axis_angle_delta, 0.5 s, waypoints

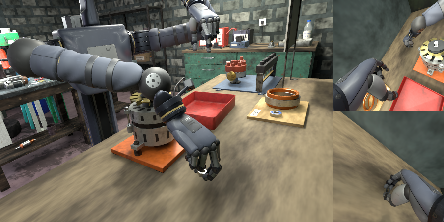R 728 -61 38, 0 0 -100, 98 18 0, 11, tips 15 34 124, 24 59 125, 5 62 125, -11 43 56, -22 42 51. L 511 179 274, 0 0 -100, -97 25 0, 45, tips 15 -6 125, 15 -87 125, 6 -44 74, -10 -40 66, -21 -39 60. Camera 1002 -344 345, -75 55 -37, 62 78 -9

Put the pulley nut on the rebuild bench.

right position: 0.1 0.0 -2.2; gripper: 1.3; thumb: 0.0 -0.1 0.0; index: 0.0 0.1 0.0; middle: 0.0 0.2 0.0; ring: 0.0 0.0 0.0; little: 0.0 0.0 0.0
left position: 0.0 0.0 0.0; thumb: 0.0 0.0 0.0; index: 0.0 0.0 0.0; middle: 0.0 0.0 0.0; ring: 0.0 -0.1 0.0; little: 0.1 0.0 0.0
